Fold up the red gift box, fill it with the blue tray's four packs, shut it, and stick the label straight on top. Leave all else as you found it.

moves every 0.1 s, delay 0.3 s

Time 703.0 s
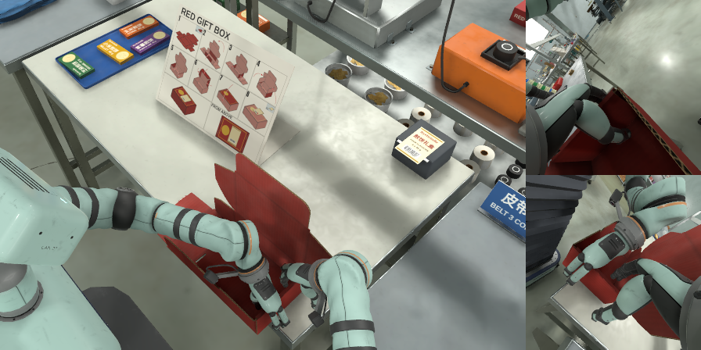C551 R519740363507600498429507570067t513502604i518578606m504584606e531706278 L502758359500600500431500573043t513489604i518433605m503432605e421726406

hold
hold
Rt500497500i499503500m500503500 L498483500t500505500i500494500m500495500e506487512
L498467500t500511500i500489500m500489500e510477519
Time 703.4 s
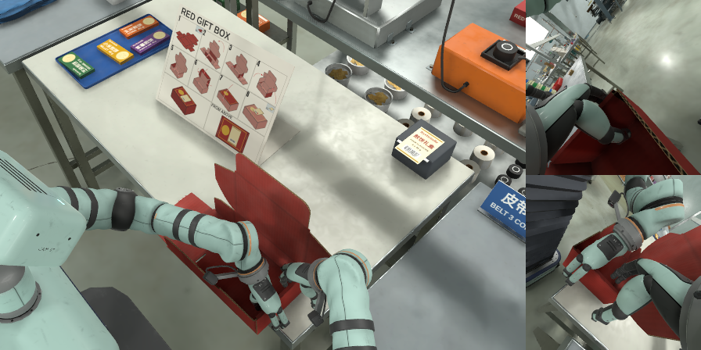C551 R519740363507600497429507570063t513501604i518578606m504577606e531705278 L502758358500600500431500573043t513489604i518433605m503432605e421726405

R499498500t500497500 L498461502t500516500i500484500m500485500
R499498500 L495464505t500517499i500484499m500483500
R499498500 L486475519500499499500t500512499
R498497500 L477487534501498498500i500495499
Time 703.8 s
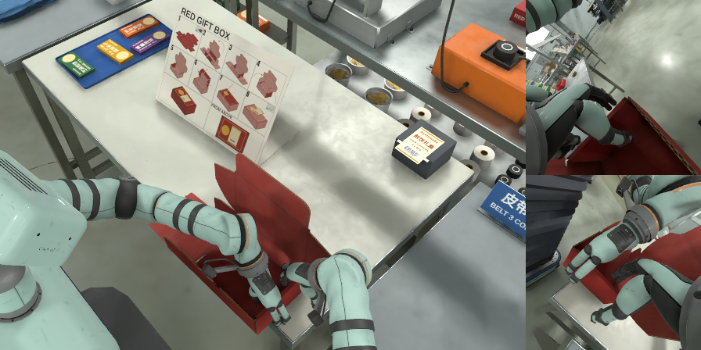C551 R519740363507600498429507570068t513499604i517580606m504580606e532705278 L501749358501600500431500573058t513496604i518425605m503425605e424721410

L472494541501498498500
L471498543502498498500i500499500e463502522
R499498500 L472499543502497499500e462501519
R498498500 L472500543502497499500e461498518
